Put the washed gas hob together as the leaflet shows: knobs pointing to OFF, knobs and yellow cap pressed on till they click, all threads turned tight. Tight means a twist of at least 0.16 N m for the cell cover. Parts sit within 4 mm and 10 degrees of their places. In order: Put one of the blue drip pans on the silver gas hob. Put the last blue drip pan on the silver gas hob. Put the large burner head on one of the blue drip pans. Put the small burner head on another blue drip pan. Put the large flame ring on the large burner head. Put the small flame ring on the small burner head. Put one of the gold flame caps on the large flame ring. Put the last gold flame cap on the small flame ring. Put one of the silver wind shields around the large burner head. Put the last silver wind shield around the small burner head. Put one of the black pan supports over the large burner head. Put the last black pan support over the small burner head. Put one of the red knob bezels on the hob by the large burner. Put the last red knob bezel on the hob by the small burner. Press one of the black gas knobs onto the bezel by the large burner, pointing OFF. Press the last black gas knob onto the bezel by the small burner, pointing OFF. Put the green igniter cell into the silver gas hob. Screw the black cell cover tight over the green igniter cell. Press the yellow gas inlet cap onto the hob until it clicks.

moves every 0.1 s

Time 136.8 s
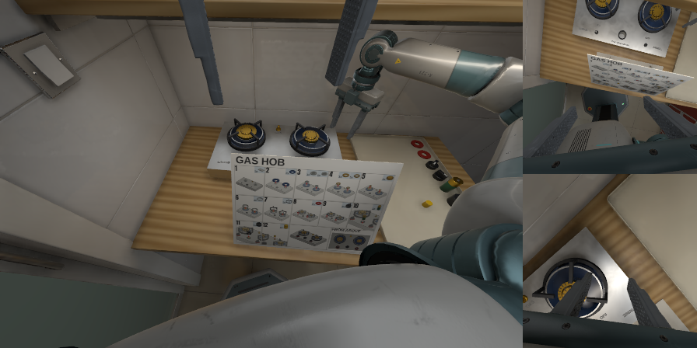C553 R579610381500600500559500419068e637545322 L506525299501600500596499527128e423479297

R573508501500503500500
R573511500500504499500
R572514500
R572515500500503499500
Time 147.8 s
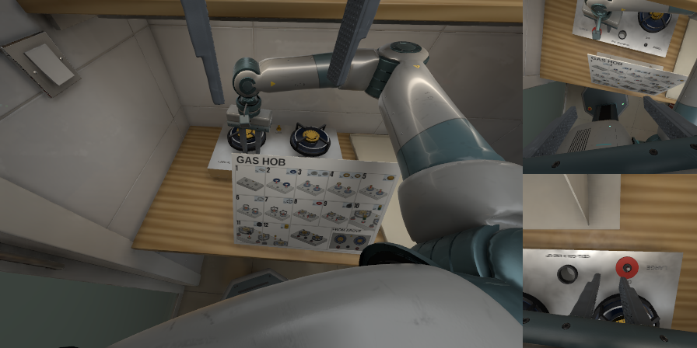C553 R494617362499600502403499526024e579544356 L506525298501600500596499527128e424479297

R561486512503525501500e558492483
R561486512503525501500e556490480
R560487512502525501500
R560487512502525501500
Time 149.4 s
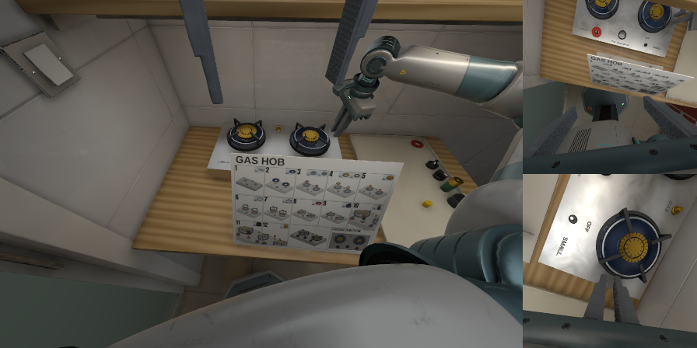C553 R573609379498599516485484598014e641545316 L506525299501600500596499527128e423479297

R561509511503525504500
R561512512503525504500
R560513512503525505500
R560514512503525505500
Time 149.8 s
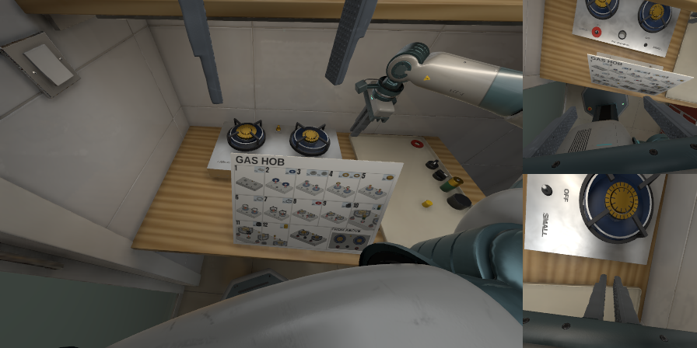C553 R593613383497598519513482597014e649548305 L506525299501600500596499527128e423479297

R560514512503525505500
R561514512503525505500
R561513512503525505500
R561514511503525505500
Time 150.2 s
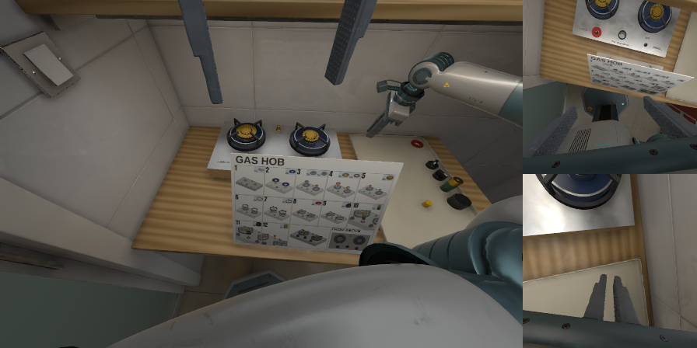C553 R612618388497597522541481589014e653550297 L505525299501600500596499527128e423479297

R561513512503525506500
R561514512503525506500
R561513512503525506500
R561514512503525506500
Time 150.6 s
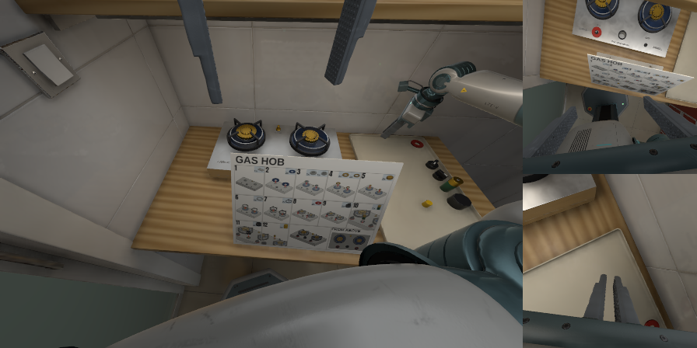C553 R632623392497597526565483574014e655551292 L505525299501600500596499527128e422479297

R561513512503525506500
R561514512502524507500
R560513512503524507500
R560514512503524507500e496501511
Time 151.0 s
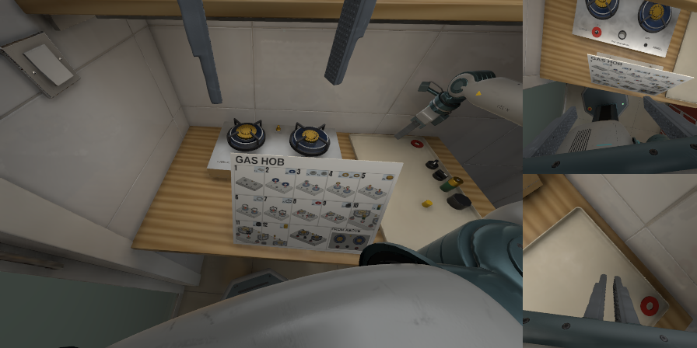C553 R652628396496596529584488553014e655551292 L505525299501600500596499527128e422479297

R560513511503525507500e494502515
R561513511502525507500e491502521
R559513511502524507500e487506525
R555512511503522506500e485507530
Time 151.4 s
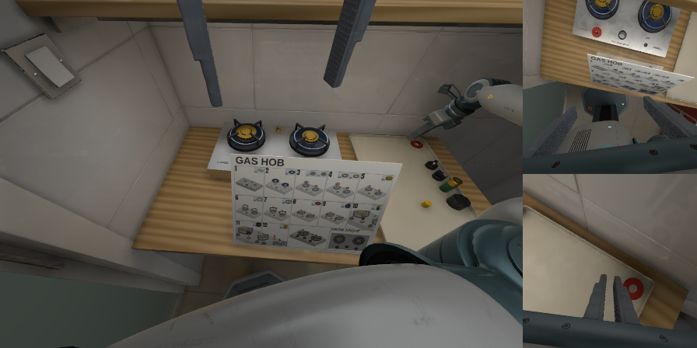C553 R671633400496595532596495528014e653553297 L505526299501600500596499527128e422479297

R545509509502518505500
R533506506502513503500
R519503503501508502500
hold
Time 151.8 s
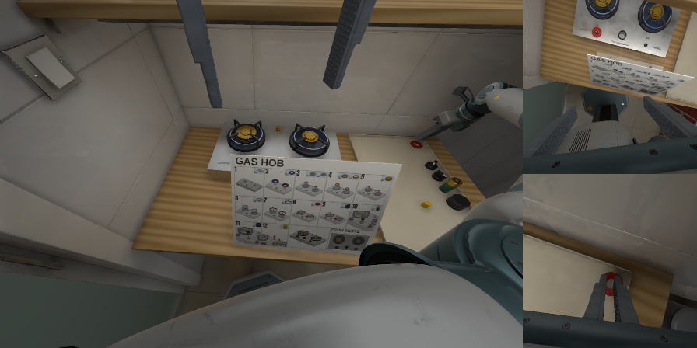C553 R684637403496594534599500511014e649555305 L505526299501600500596499527128e422479297

hold
hold
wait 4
R498497499
hold
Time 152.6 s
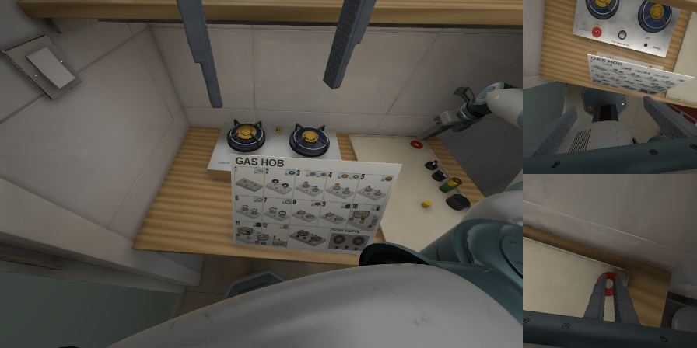C553 R685637403497594534600500510014e648556306 L505526299501600500596499527128e422479297

hold
hold
R499504498
R499510498
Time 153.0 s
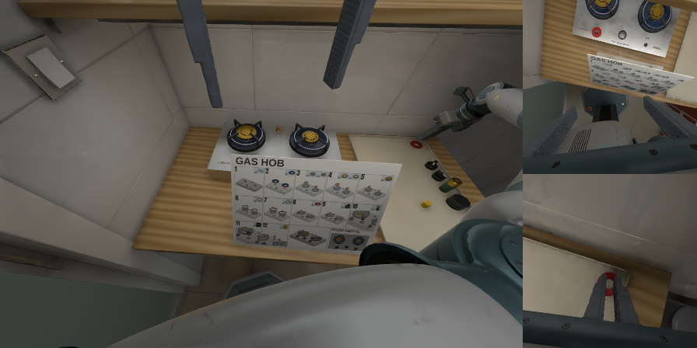C553 R685638403497594534600500510014e648556306 L505526299501600500596499527128e422479297

R499515499
R499516499
R499513499
R499510498
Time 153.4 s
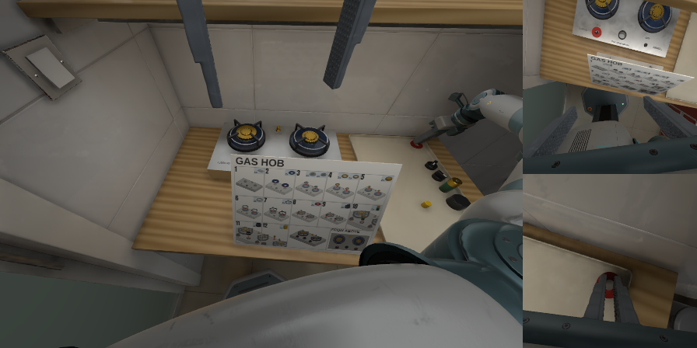C553 R685643403497594534600500510014e647558307 L505526299501600500596499527128e422479297

R498505498
R496502497
R490501494
R484501491
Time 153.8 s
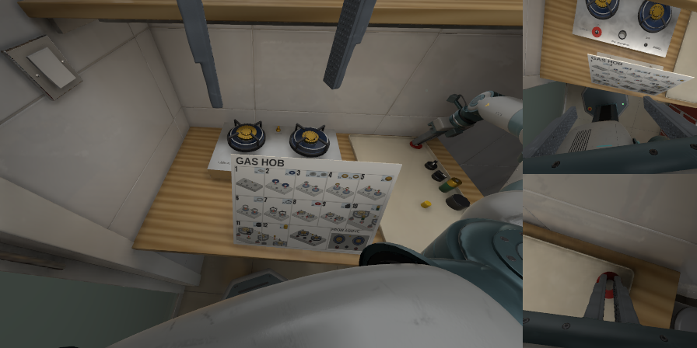C553 R684644403497594535600500510014e648558307 L505526299501600500596499527128e422479297

R479501489
R477501488
R477501487
R476501488
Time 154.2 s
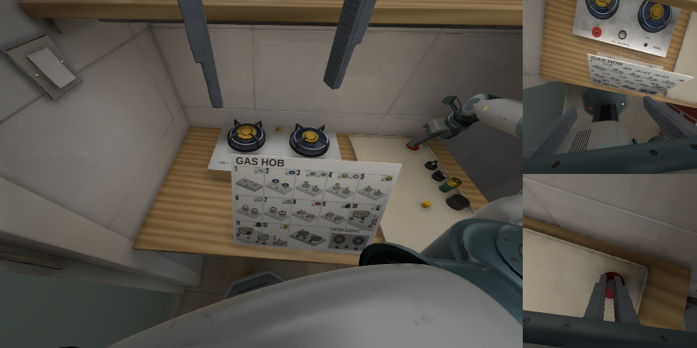C553 R677644400497594535600500509014e652556300 L505526299501600500596499527128e422479297

R476501487
R477501488
R482499490
R488497493500499500500
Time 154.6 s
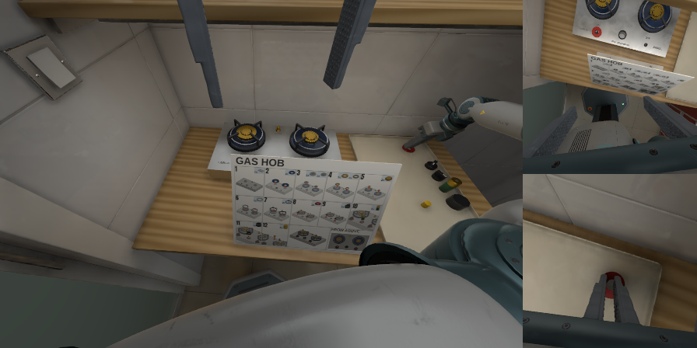C553 R671644397497594535600500510014e655554294 L505526299501600500596499527128e422479297

R493493496
R496490498499498500540
R499489498494500500540
R501492497487501499540
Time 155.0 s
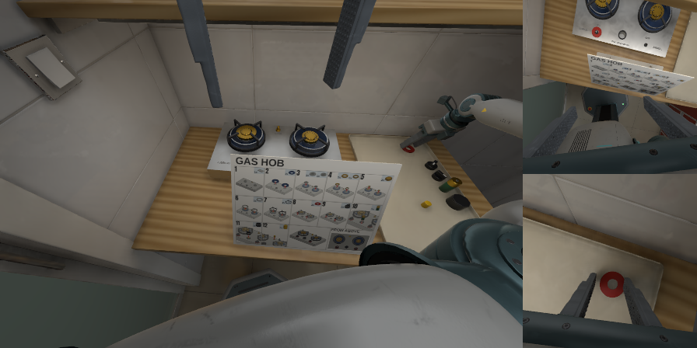C553 R670641396497595531599500511063e655554293 L505526299501600500596499527128e422479297

R502495497482501498511
R502496497480501498500
R502496496479500498500
R501495496480500497500
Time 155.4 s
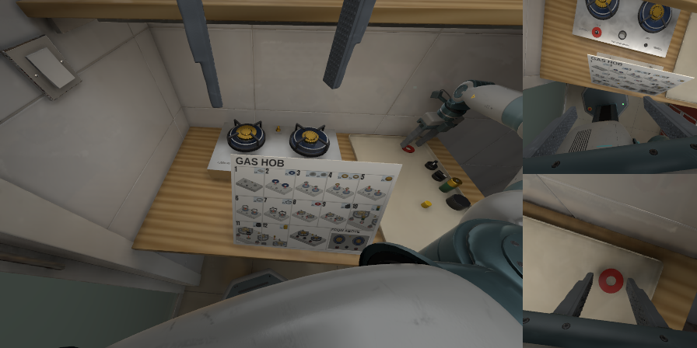C553 R671641395498599510599501510064e648555306 L505526299501600500596499527128e422479297

R500496496486500498500
hold
hold
R499498498499500499500
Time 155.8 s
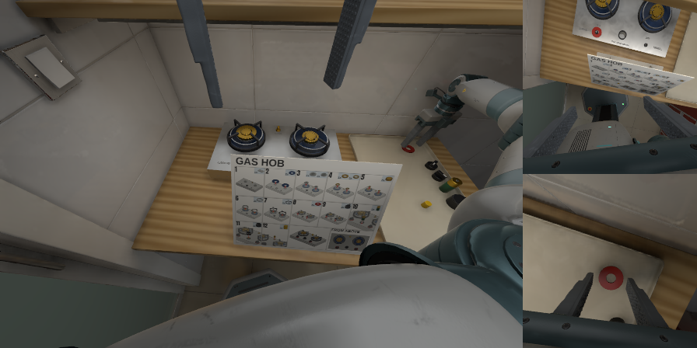C553 R671640394500600501599500510064e642556315 L505526298501600500596499527128e422479297

hold
hold
R500504499500500500504
R502510498
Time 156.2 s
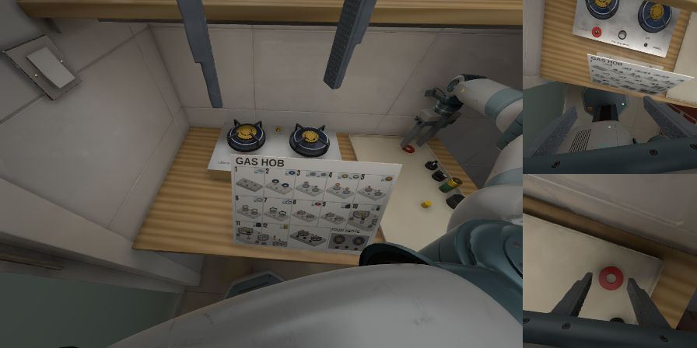C553 R671641395500600500599500510068e642556315 L505526299501600500596499527128e422479297

R502514498
R501513498
R499508498
R499504498
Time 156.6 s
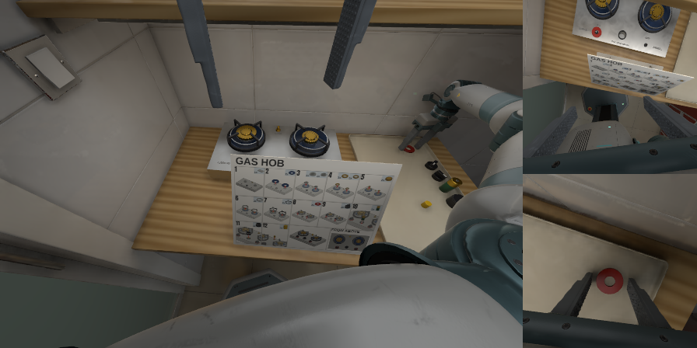C553 R672645394500600500599500510068e641558317 L505526299501600500596499527128e422479297

hold
hold
hold
R499498499500500500470
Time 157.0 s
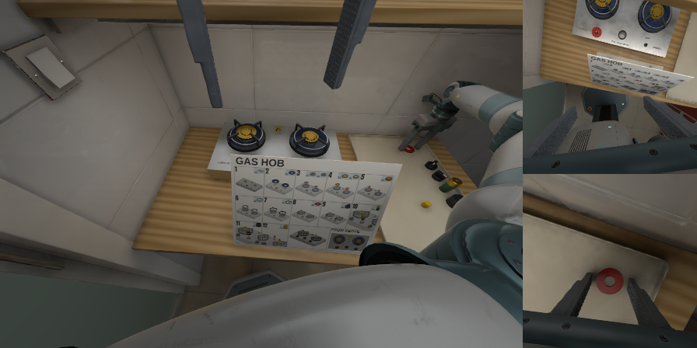C553 R672646394500600500599500510065e641559317 L505526299501600500596499527128e422479297

hold
hold
hold
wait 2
R499493498
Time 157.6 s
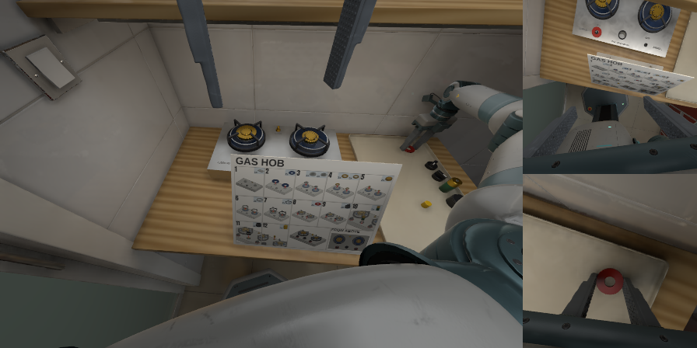C553 R672646395500600500599500510050e640559317 L505526299501600500596499527128e422479297

R497485498e501492499
R488474494500496500500
R476465490500491500500
R460465484500485500500
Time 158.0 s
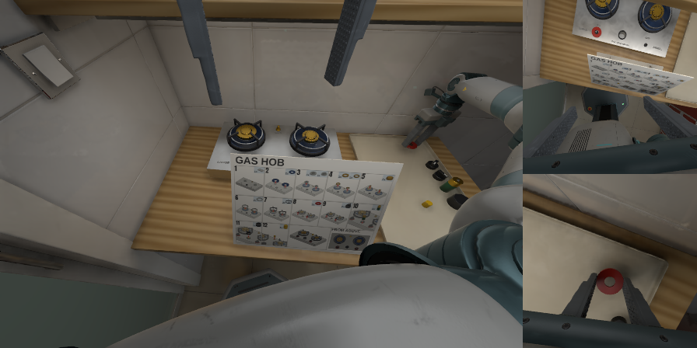C553 R668637393500600500599499516050e644554313 L505525298501600500596499527128e422479297

R449470480500480500500
R441476478500477500500
R438480477499475501500
R436482477499475501500
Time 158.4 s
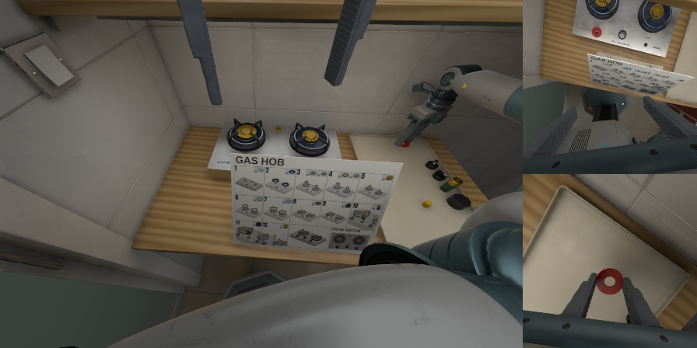C553 R649630387501600501592499540050e651551302 L505525299501600500596499527128e422479297

R436483477499475501500
R437484476499475501500
R437484476499475501500
R437483477499475501500
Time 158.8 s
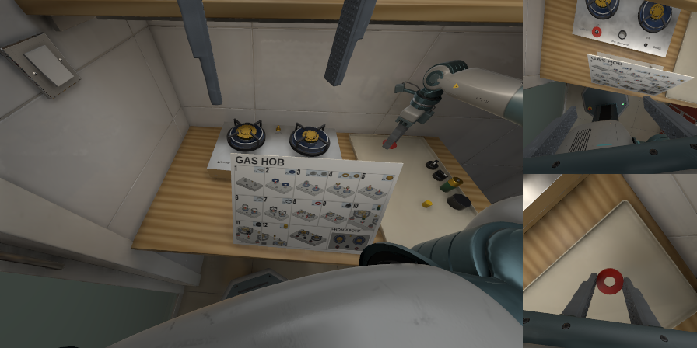C553 R629625380501600501577499563050e653550298 L505525299501600500596499527128e422479297

R436483477499475501500
R436483477499475501500
R436484477499474501500e495494510 Le502501501
R436484477499474501500
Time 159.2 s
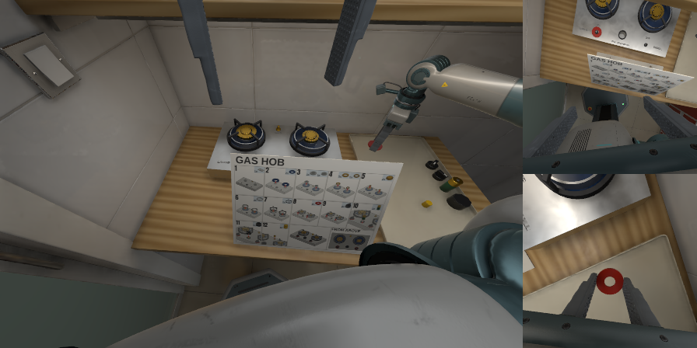C553 R609620373500600501557499582050e653549298 L505525299501600500596499527128e423479297

R437484477499475501500
R437483477499475500500
R437483477500475500500
R437483477500475500500
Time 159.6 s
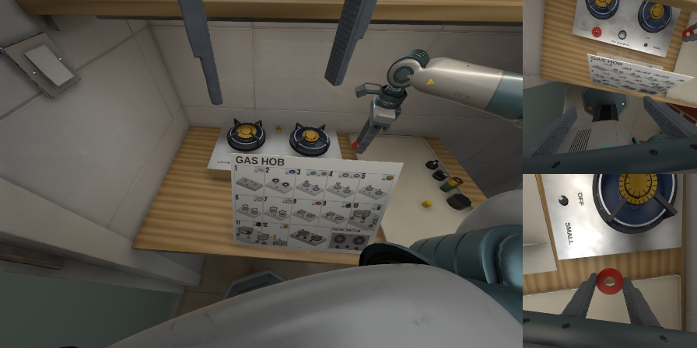C553 R589614366500600501532499595050e650547304 L505525299501600500596499527128e423479297

R437484477500475501500
R437485477499475501500e478490532
R437487477499475501500e475488534
R437495477499475500500
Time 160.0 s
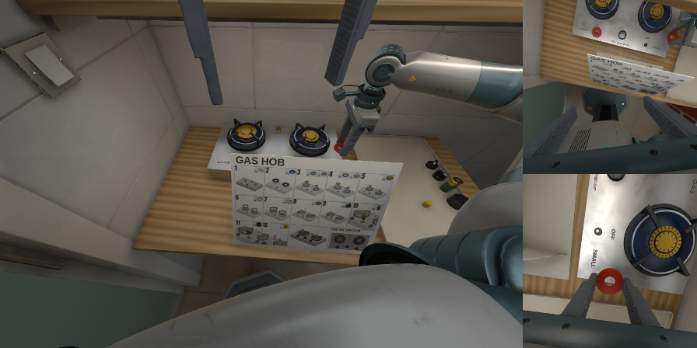C553 R569610359500600501504499600050e643544314 L506525299501600500596499527128e423479297

R439504477500476500500
R446520479500479501500
R455533483500482501500
R467535487499487501500
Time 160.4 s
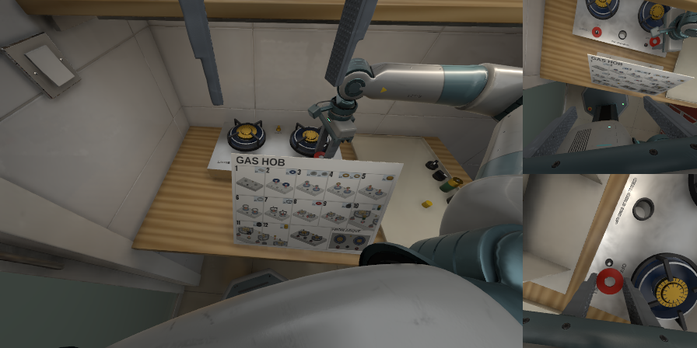C553 R553617353500600500481500598050e634544325 L506525299501600500596499527128e423479297

R477529491500491501500
R487517494500495501500
hold
hold
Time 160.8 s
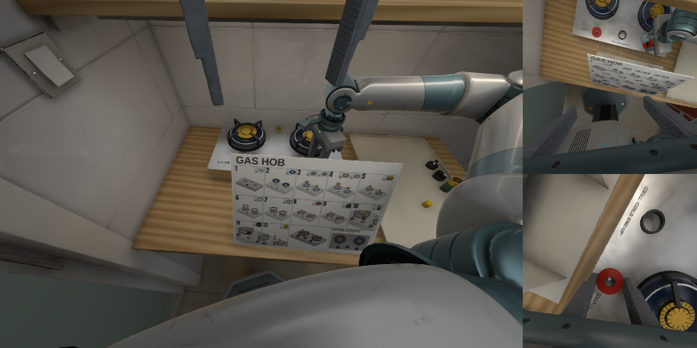C553 R548623351499600500475500597050e630547329 L506525299501600500596499527128e423479297

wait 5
R500499499
hold
hold
R499506499
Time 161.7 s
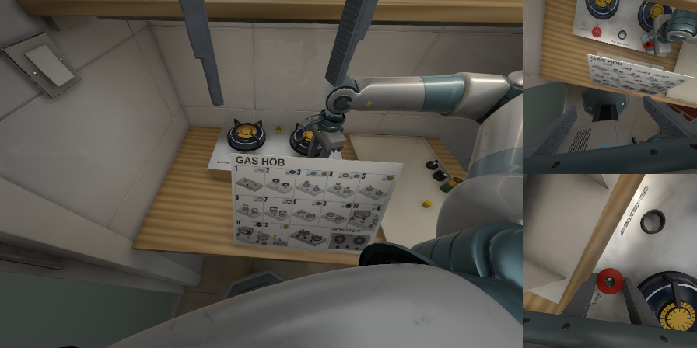C553 R548623351499600500475500597050e630548329 L506525299501600500596499527128e423479297

R499512499e497503502
R499514498
R499511499
R499508499
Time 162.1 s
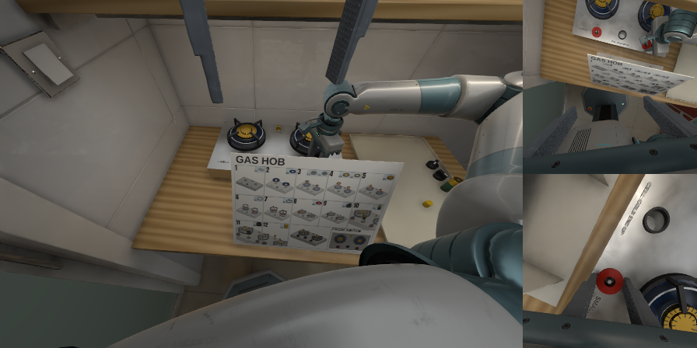C553 R548627351499600500475500597050e630548329 L506525299501600500596499527128e423479297

R499506498
hold
R500501499
hold
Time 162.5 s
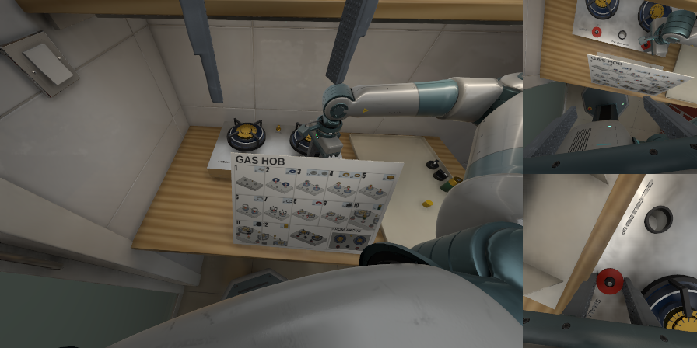C553 R548628351499600500475500597050e630549330 L506525299501600500596499527128e423479297

hold
hold
R499499499500500499514
hold
hold
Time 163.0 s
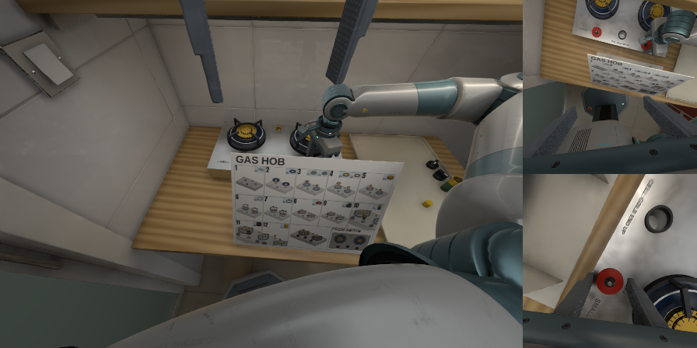C553 R548628351500600500475500597064e629549330 L506525299501600500596499527128e423479297

hold
hold
R500494499
R500487499
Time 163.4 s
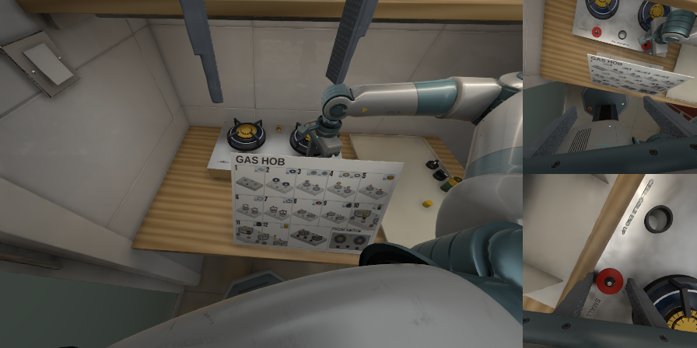C553 R548628351500600500475500597064e629549330 L506525299501600500596499527128e423479297

R504472499501501500500
R510458499500504500500
R524451499500509500500
R540453499500513500463
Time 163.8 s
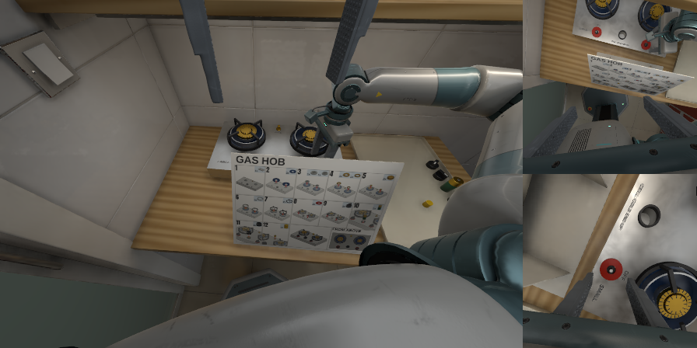C553 R553615352500600500480500598064e632545327 L506525299501600500596499527128e423479296

R555470499500518500500e537494457
R565489499500521500500e542501448
R570504499500524500500
R572510500500524500500
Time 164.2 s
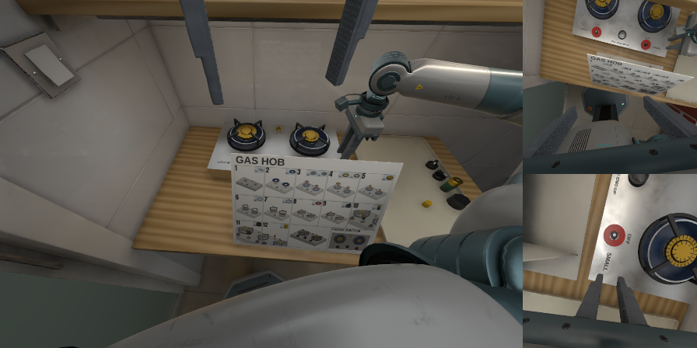C553 R573612352499600501504499600027e645545311 L506525299501600500596499527128e423479297

R573513499500524499500
R573513500500524499500
R573514499500525499500
R573514500500525499500
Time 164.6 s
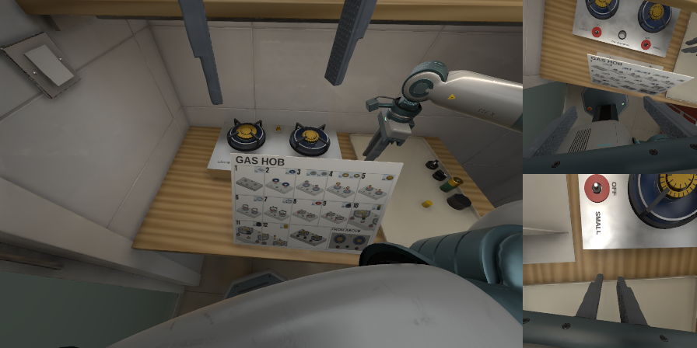C553 R597617352499600500531500595027e655549293 L506525299501600500596499527128e423479297

R573514500500525499500
R573513500500524499500
R573513499500524499500
R574513500501524499500e507505468
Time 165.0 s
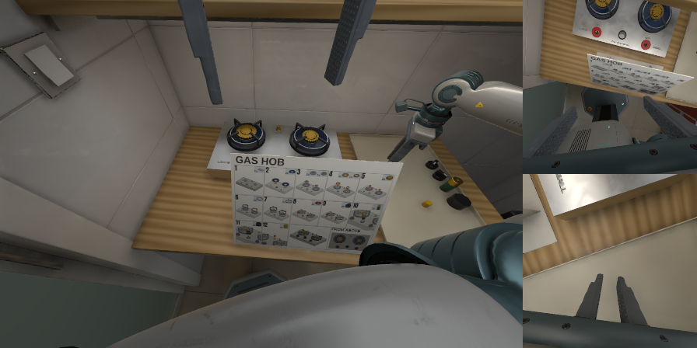C553 R620622353499600500555501583027e660551279 L505525299501600500596499527128e422479297

R574513500501524499500e506506472
R573513500501524499500e505505476
R573514499500524499500e503505483
R572513500500524499500
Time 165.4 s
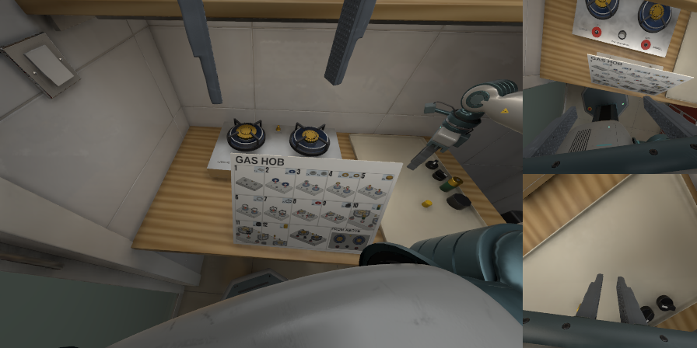C553 R644626353499600500576501565027e662553270 L505525299501600500596499527128e422479297

R573513500500525499500
R572513500500524499500
R571513500501524499500
R566512500501522499500
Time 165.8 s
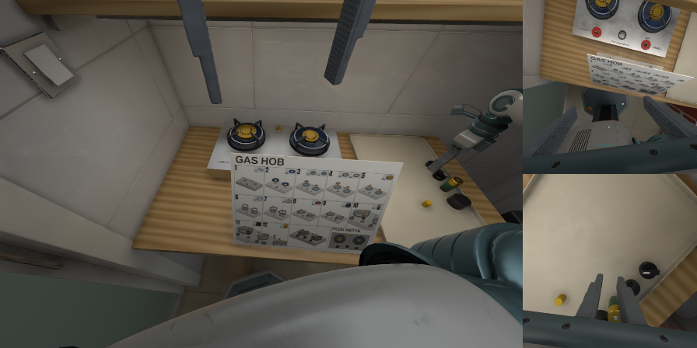C553 R668631353499600500590501543027e662553269 L505525299501600500596499527128e422479297

R554509500501518499500
R539506500500513498500
R523503500500508498500
hold
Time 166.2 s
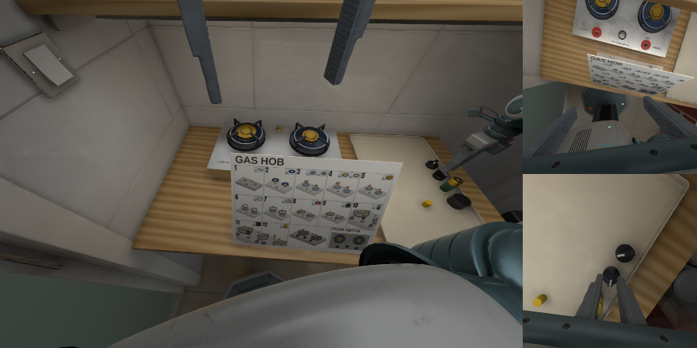C553 R680633353500600500596500529027e662552271 L505525299501600500596499527128e422479297

hold
hold
hold
R499508499
R499517498500501500500
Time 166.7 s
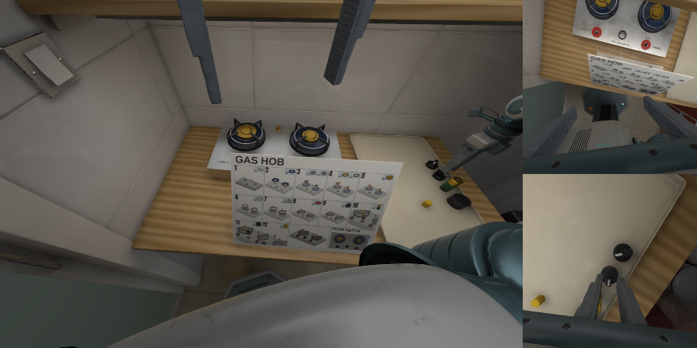C553 R681634354500600500596500528027e662552271 L505525299501600500596499527128e422479297

R499521498
R499517498
R499510499
hold
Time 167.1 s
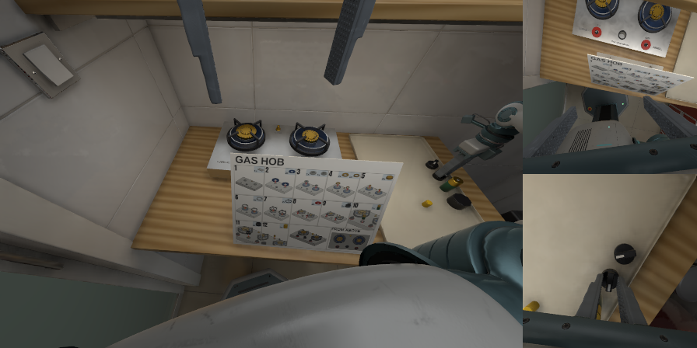C553 R681640353500600500596500527027e661552273 L505525299501600500596499527128e422479297

R500501499
Re499504500
hold
R499499499501500500473
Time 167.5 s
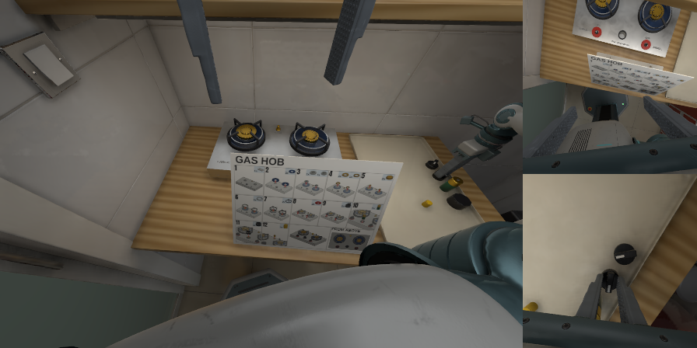C553 R681641354500600500596500527027e661552273 L505525299501600500596499527128e422479297

hold
hold
hold
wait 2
R499493499
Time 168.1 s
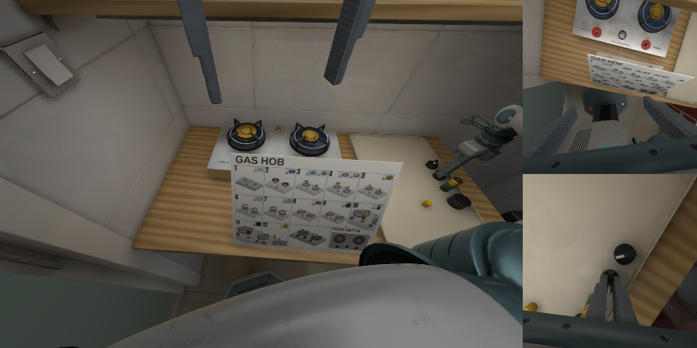C553 R681641353500600500596500527011e661553272 L505525299501600500596499527128e422479297

R497486499
R487475499500495500500
R473467499500490500500
R456468500500483500500e501501493
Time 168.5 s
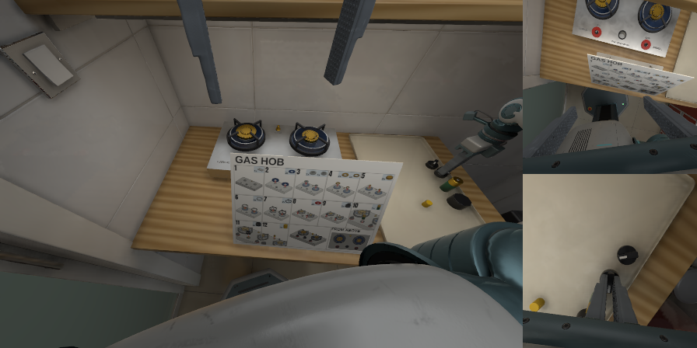C553 R678635354500600501595499531011e662552270 L505525299501600500596499527128e422479297

R444475500500478500500e500504496
R437483500499475500500
R435487501499474501500
R434490500499474501500
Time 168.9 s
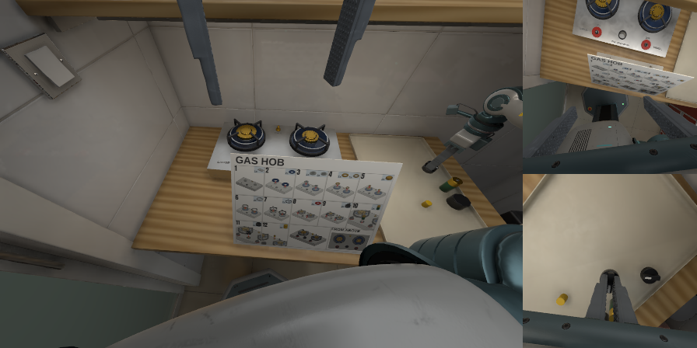C553 R659629354501600501584499554011e662554269 L505525299501600500596499527128e422479297

R433490500500474501500
R433490500500474501500
R433490500500474501500
R434490500499474501500
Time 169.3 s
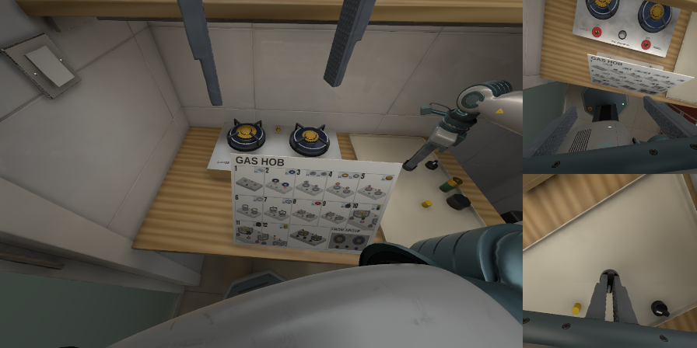C553 R638626355501600501565499576011e661552272 L505525299501600500596499527128e422479297

R434490500500474501500
R434490500500474501500
R433490500500474500500
R433490500500474500500
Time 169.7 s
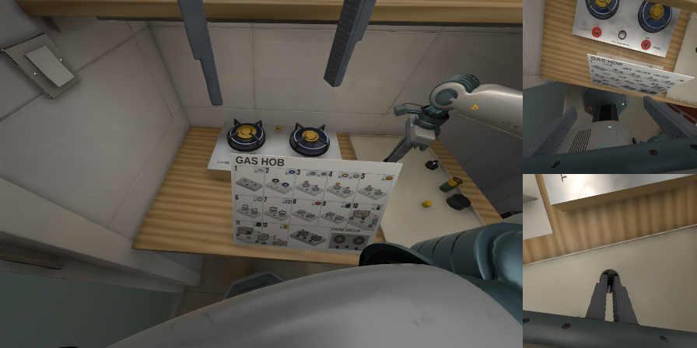C553 R617623355500600501540499592011e659551281 L505525299501600500596499527128e422479297

R433490501500474500500
R434490500499474501500
R434490500499474501500
R434490500500474501500e478492546 Le501501500
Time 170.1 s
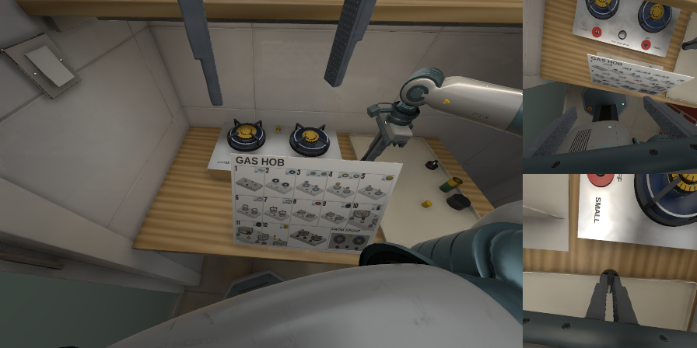C553 R596620356500600500511500599011e655550294 L505525299501600500596499527128e423479297

R434490500500475500500
R434490500500474500500
R434490500500474500500
R434491500500474501500
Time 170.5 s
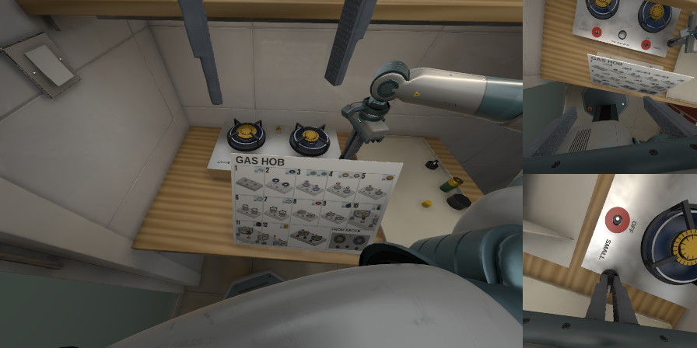C553 R575617356501600500482500598011e646546310 L505525299501600500596499527128e423479297

R433492500500474501500
R434493500500474501500e456489549
R433495500500474501500
R434496500500475501500
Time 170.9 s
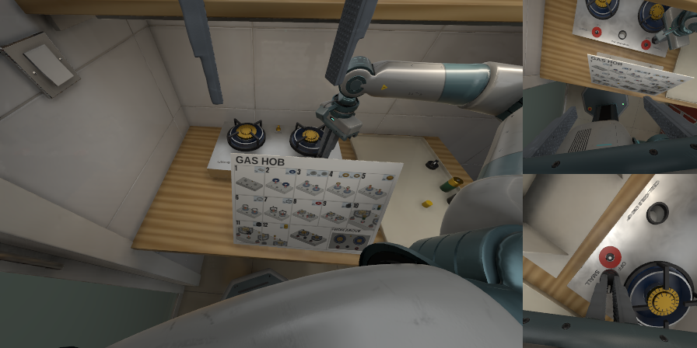C553 R553615357500600500455500589011e632543326 L506525299501600500596499527128e423479296

R434498500500474501500
R434499500500474500500
R434500500500474500500
R433500500501474500500
